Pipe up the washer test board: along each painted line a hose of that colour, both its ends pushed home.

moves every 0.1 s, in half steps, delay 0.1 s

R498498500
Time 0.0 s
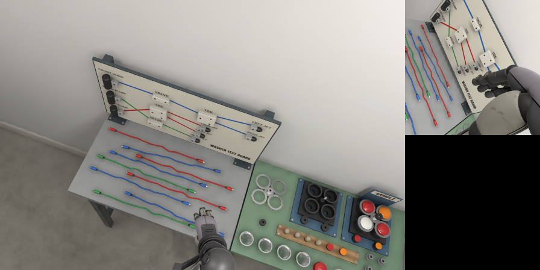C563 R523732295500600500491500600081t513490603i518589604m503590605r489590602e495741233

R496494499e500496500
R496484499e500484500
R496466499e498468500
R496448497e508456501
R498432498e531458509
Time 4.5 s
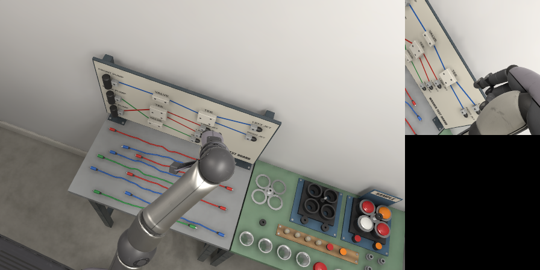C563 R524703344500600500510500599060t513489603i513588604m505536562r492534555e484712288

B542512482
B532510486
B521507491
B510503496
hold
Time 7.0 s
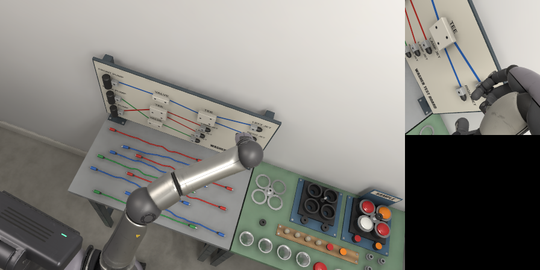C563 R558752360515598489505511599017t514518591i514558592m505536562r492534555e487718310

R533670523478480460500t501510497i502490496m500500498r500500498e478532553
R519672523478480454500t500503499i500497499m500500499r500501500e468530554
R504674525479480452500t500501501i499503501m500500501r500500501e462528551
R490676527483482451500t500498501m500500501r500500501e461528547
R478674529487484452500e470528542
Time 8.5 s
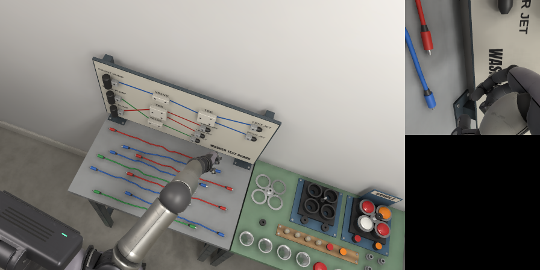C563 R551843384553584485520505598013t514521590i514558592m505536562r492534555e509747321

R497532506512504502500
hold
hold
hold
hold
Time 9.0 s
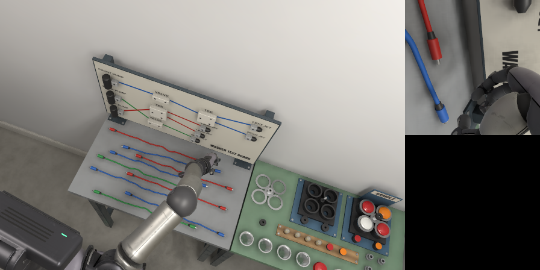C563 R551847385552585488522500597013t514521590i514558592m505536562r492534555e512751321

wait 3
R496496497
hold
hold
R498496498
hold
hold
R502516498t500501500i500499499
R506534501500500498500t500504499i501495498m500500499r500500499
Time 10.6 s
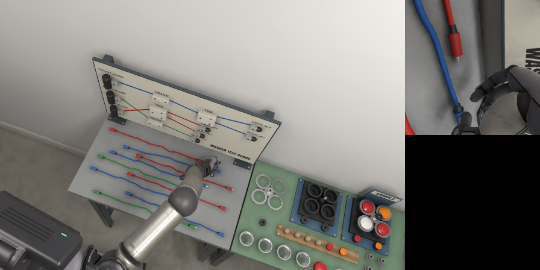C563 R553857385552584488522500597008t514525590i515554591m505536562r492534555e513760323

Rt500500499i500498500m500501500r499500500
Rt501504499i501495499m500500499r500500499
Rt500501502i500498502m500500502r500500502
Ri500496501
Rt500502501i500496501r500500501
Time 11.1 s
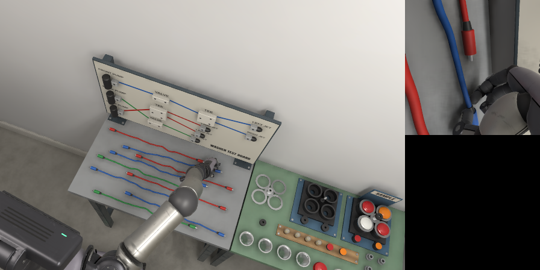C563 R553859385552584488522500598002t515528590i515549591m505536562r492534555e513761323

Rt500503500i501495500
Rt500504500i501495500
Rt500501499i500498499
Rt500506497i501494497m500500498r500500498
Rt501510495i502490494m500500497
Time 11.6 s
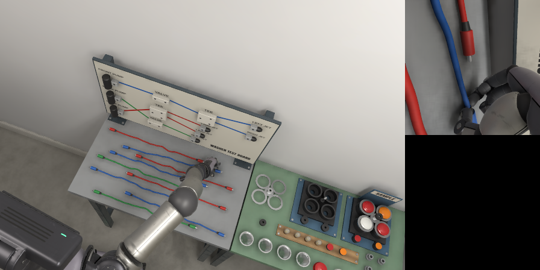C563 R553858385552584488522500598000t515529591i516546592m505537562r492534555e513761323

Rt501508496i502492496r500500497
Rt500507497i501493497m500500497
R498498500t500505498i501495498m500500497r500500498
Rt500506497i500494497r500500498
Rt500505497i501495497m500500497r500500498
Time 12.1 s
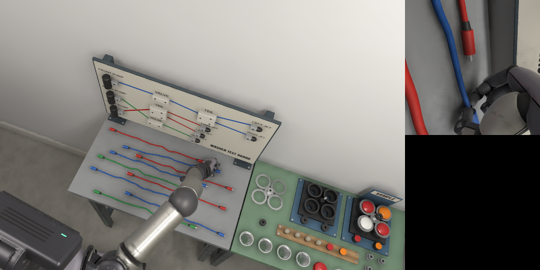C563 R553858385552585488522500597000t515530591i516546592m505537558r492534552e513761323

Rr500500498
Rm500500497r500500498
Rr500501498
Rm500501498r500501498
R498494500500496498500t500507497i501494497
R500488502500490500500i501493497m500501499r500501499
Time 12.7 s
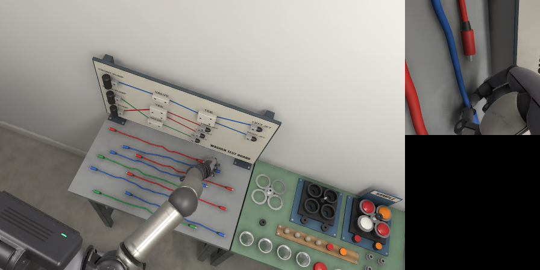C563 R553859385552584488522500598000t515530590i516546592m505537554r492535548e513761323

R502476502504478503500r500501499
R504462503505464505500i501493496
R505450497509450509500
R509440491508436513500
R515434480506428517500
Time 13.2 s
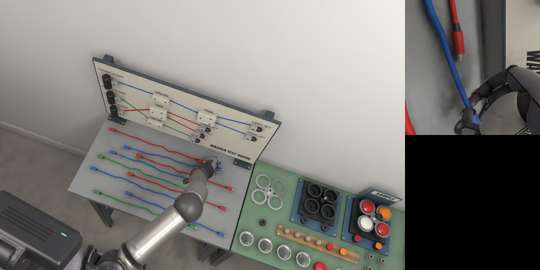C563 R554853386551586501503497600000t515530591i516545592m505538553r492536547e521758312

R520430471499424518500t501509496i502492495
R530420464488424512500t501511495i502491494
R540404459475430502500t501512494i502489493e503462468
R552384461461440488500t500510495i500490494
R560364466452458471500t501511494i501489493
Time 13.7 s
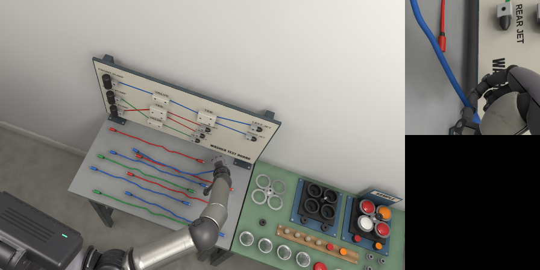C563 R559839381538591518456501590000t515530590i517545592m505538553r492536547e527754299

R562346475446472458500t501513493i502488492
R560338478443482447500t501514492i501487491
R552330479444486443500t501515492i502486491
R540328478444484441500
R526326476446478443500
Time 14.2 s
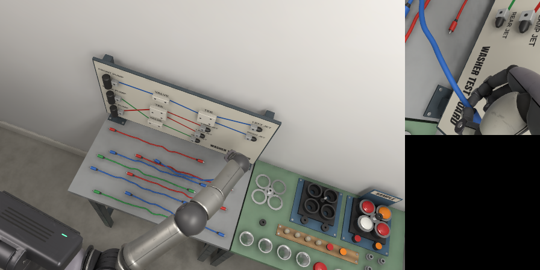C563 R572810375561579497446544572000t515531590i516545592m505538553r492536547e513737309

R512326471448470444500i503486490
R494328473451462446500
R477336478457456449500
R447366500466452457500
R412410532477450466500
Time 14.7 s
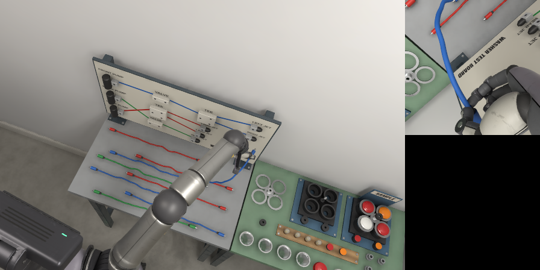C563 R574777371586550493456580541000t515531590i516546592m505538553r492536547e498725310

R384466558485456480500
R366516571491466493500t501511494i502489493r500501499
R361554568490478499500t501507497i502492496m500500499
R358576556486488502500
R372582548484492500500
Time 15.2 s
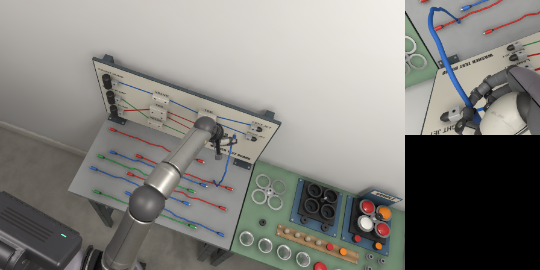C563 R552774382591540511458588522000t515530591i518546592m505538553r492537546e484720313

R394576549486494496500
R426560550491494493500
R459540545497494493500
R481522534501494496500
hold
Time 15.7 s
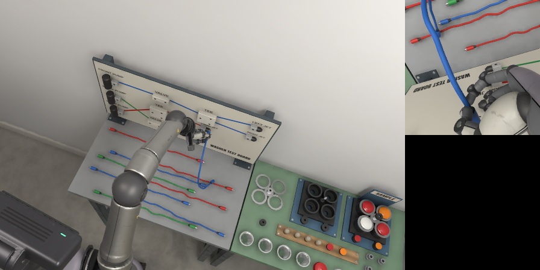C563 R536787391592538512460591513000t516530591i519545593m505538552r492537546e476724322

R497502508
hold
hold
hold
R497496504504506501500
R497496508506512503500
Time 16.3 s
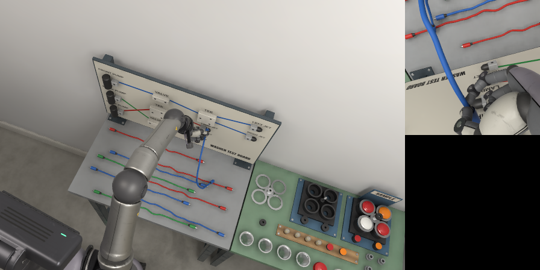C563 R535787393591538514460591513000t516530591i519545593m505538552r492537546e476725323

R498496512506514503500
R500496514
R502496514
R502498512
R501498510
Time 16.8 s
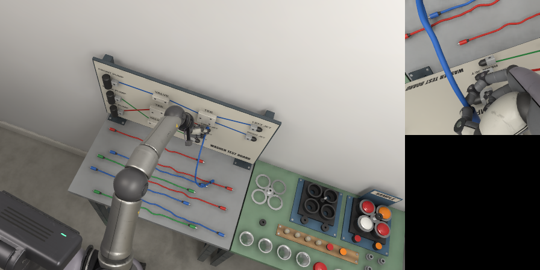C563 R536787395592539509460590518000t516530591i519545593m505538552r492537546e477728325

R501498510
R501498510t500508496i498492495
R500500512t500510495i499491494
R500500512t500511494i499489493
Rt502513493i503487492
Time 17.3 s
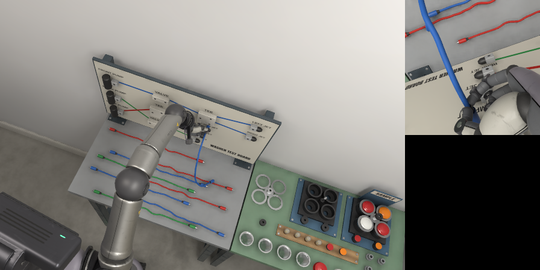C563 R536787396592539508460590518000t515530591i515546592m505538552r492537546e477729326

Rt502514492i503486491
Rt501515491i502485490
hold
hold
R504500515
R509500524
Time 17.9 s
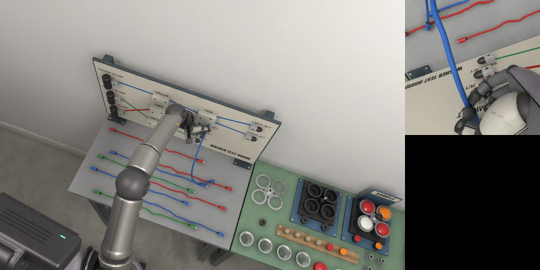C563 R536787397592539508460590518000t515531590i516545592m505538552r492537546e478730327

R509502532
R509502538
R509502538
R507502535
R501502518
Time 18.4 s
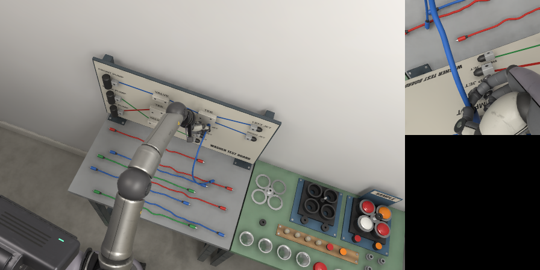C563 R537787398592539508460590518000t516531590i517545592m505538552r492537546e479733329

R495498503
R495498495
R494496489
R494496489
hold
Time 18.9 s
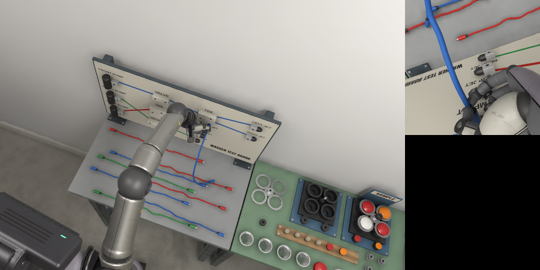C563 R537787398592539509460590519000t515530590i516545592m505538552r492537546e478730327

Rt501513493i502487492
Rt501512494i502489493
Rt501513493i502488492
Rt502515492i503486490
Rm500500501r500500501
Rt501510494i502491493m500499503r500499502
Rt500501498i500501497m500498506r500499504
Rt500495500i499508499m500499506r500498507
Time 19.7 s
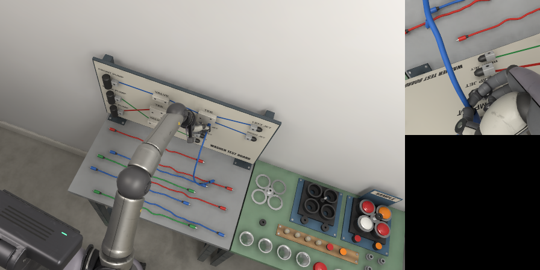C563 R537787398592539509460590518000t515531590i516546592m505537554r492536548e478729326

Rt500494500i499508499m500500505r500499506
Rt501494501i499508501m500500503
Rt500497501i499503501m500500502r500499503
Rm500500503
Ri500499500
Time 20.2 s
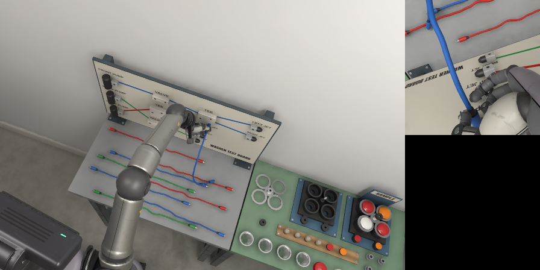C563 R537787397592539509460590518009t515524591i514555592m505536560r492534555e478729326

Rt500501500
hold
hold
R488492500t500496500i500504500
R477488503
R469484506
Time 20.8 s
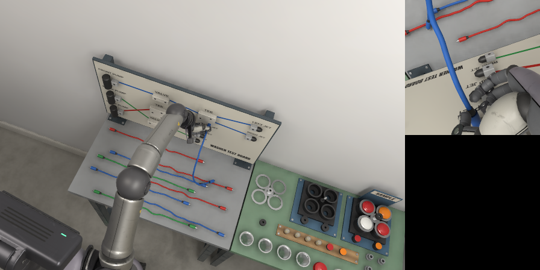C563 R536787397592539509460590518011t514523591i515557592m505536562r492534556e477729326

R467484503
R473480494501504506500
R483474477502508516500
R513462451505516533500
R546456424509524548500
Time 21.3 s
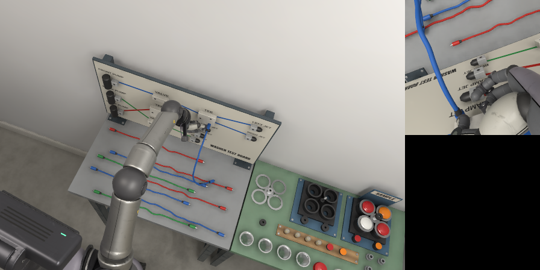C563 R532783395589545506455587521013t514521591i515558592m505536562r492534556e477726323

R577476406514532559500
R592512400515538565500e615498434
R584562407516542567500e615520444
R570606421515544565500e614540456
R551636439517544563500e610558466
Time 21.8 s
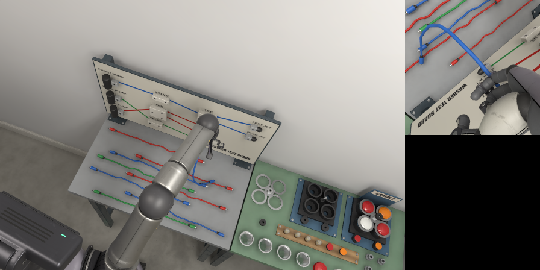C563 R547788378563577493432560542014t514521591i515558592m505536562r492534556e498726312

R539656453517546561500
R531666468519546561500
R527670480521548562500
R520668491526548558500
R513662496528548555500
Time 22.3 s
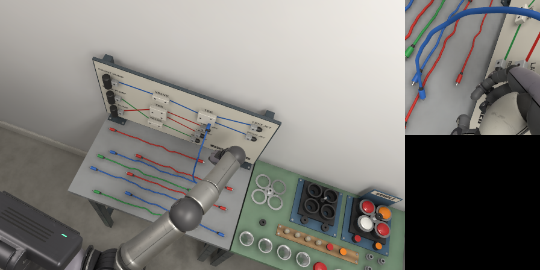C563 R552820372524597491431523569014t514521591i515558592m505536562r492534556e518744308

R503644496528542547500
R493622495525536538500
R487590494520526527500
R485560494516518516500
R489532494
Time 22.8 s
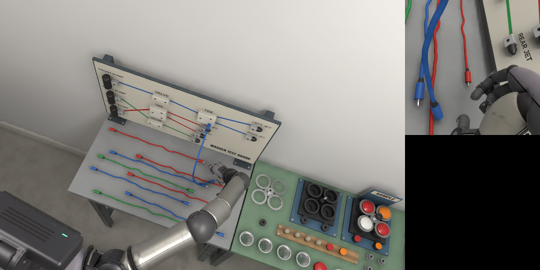C563 R551843371498600503446496584014t514521591i515558592m505536562r492534556e527761303

hold
R494504497502502502500
hold
hold
R498498500
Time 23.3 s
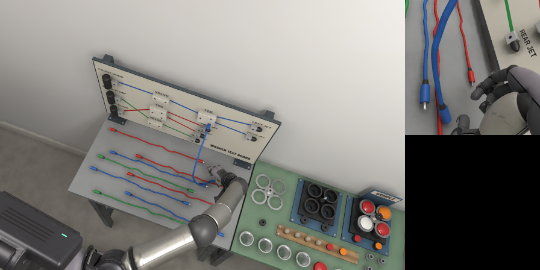C563 R550845371496600505449493585014t514521591i515558592m505536562r492534556e528762302

hold
R498500500500502500500t500504500i500496500
R494512499499508506500t500503499i500497499r500500499
R488526496500514514500t500503500i500497500r500500499
R483542493499518518500t500502499i500497499
R479548493499518518500t500506498i501494498m500500498r500500498
R479544493500514514500t500499500i500499500m500501500r500500501
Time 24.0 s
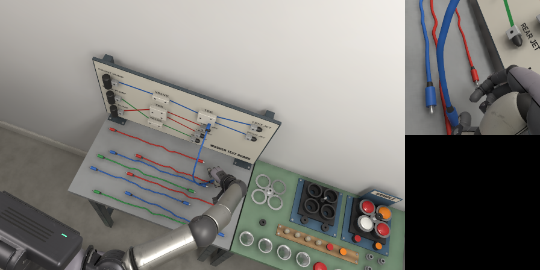C563 R548851371488599505456490589006t515526590i515553591m505536562r492534555e528766302

R481534495t500502499i500496499m500500499r500500499
Rt500498501i500502501m500500501r500500501
Rr500500501
hold
R496500497t500503501i500496501
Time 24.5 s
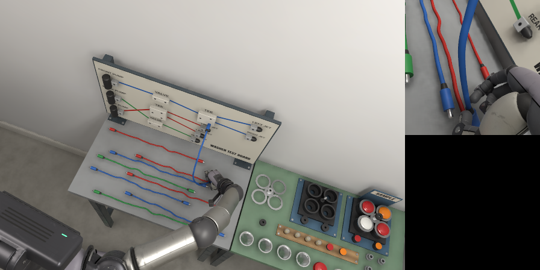C563 R545855370485599506460488591007t515525590i515553591m505536562r492534555e529769302

Rt500505500
Ri500495500
Rt500504500i501495500
Ri501495500
Rt500498500i500499500
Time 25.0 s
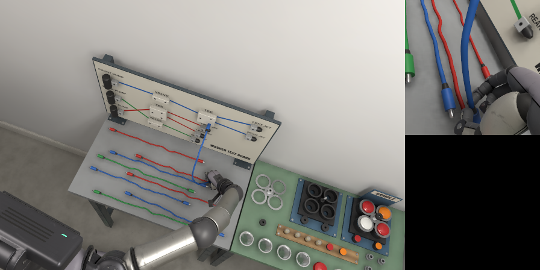C563 R545855370485599506460488591000t515530591i516547593m505536562r492534556e529769302

Rt500503498i500496498r500500499
Rt501508496i501492495m500500497r500500498
Rt501511495i502490494r500500497
Rt501510495i502490494
Rm500500497r500500498
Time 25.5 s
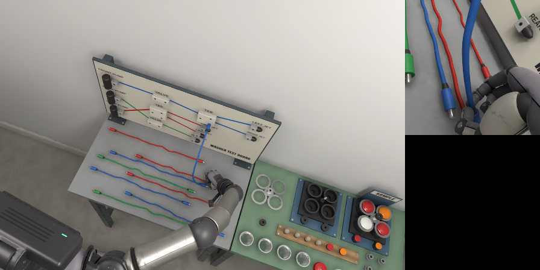C563 R545855370485599506460488591000t515531590i516546592m505536559r492534553e529769302

Rr500500498
Rm500500497r500500498
Rm500500497r500500498
Rt501508496i501492495r500500498
R498496500t501505498i500494497m500500498r500500498
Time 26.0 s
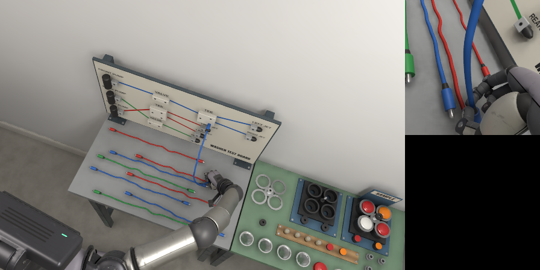C563 R545855370485599506460488591000t514531590i517545591m506537555r492534550e529769302

R498488500498494498500m500501498r500501498
R498476498494486497500t501505498
R501454496487474492500r500501499
R501432492478464485500i501493496r500501499
R504414488469454475500
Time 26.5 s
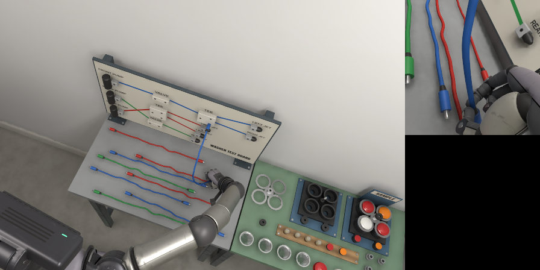C563 R546850369488599500450494586000t514531590i516545592m506538553r492535548e527765304

R506402485465448464500t501507497m500500499r500501499
R509398481460446458500t502508496i502491495e446416551
R509400481459446451500t502510495i502490494
R511402481461448448500t502511494i502489493
R510406485464450444500t502512493i502488492
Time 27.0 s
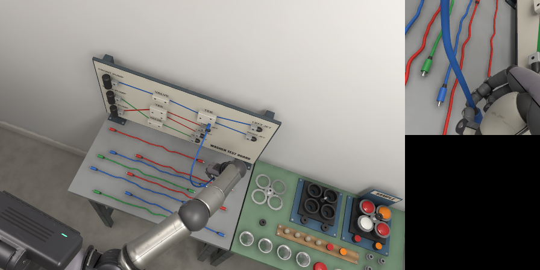C563 R548832366519595476427530561000t514531589i516545591m506538552r492536547e518750313

R514410490466452440500t502513493i502487491
R515412496469452437500
R518414505473452435500t503512494i502489493
R524414516479452434500t503512494
R535412523488452433500
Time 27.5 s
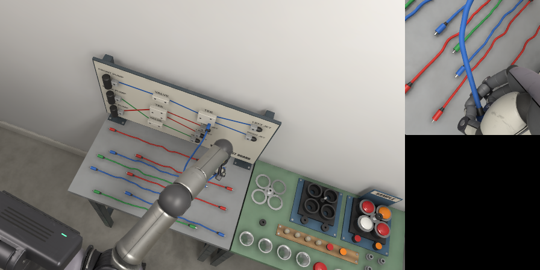C563 R553815365563573473433568528000t514534589i516542591m506538552r492536547e503736319

R542412528493454438500t503513493i503488492
R533434523497468455500
R518460513i503488491
Rt503513492
Ri503487490
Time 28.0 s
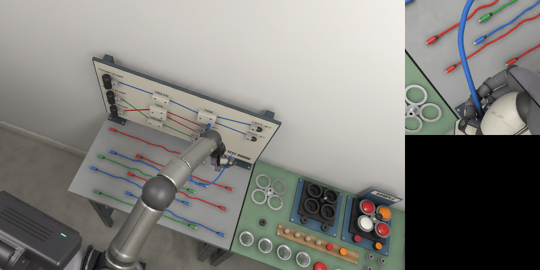C563 R560803370585551486450586514000t513535589i516542591m506537552r492536547e495731321

hold
hold
hold
hold
hold
